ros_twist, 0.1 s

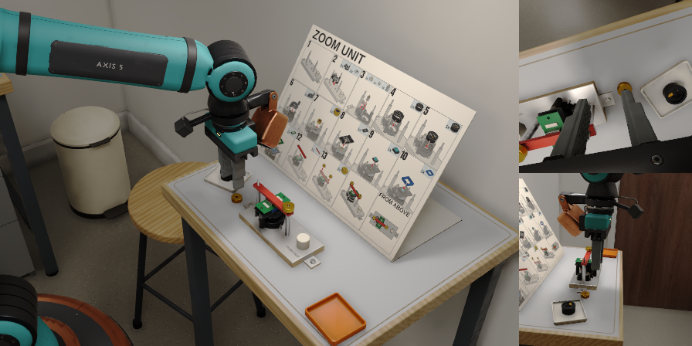R 488 -226 92, 0 0 -100, 18 98 0, 34. Camera -96 -921 814, 54 57 -62, 72 -69 -1

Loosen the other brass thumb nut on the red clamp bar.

twist: {linear: {x: -0.031, y: -0.058, z: 0.062}, angular: {x: 0.01, y: 0.00, z: -1.95}}
gripper: {position: 0.034}
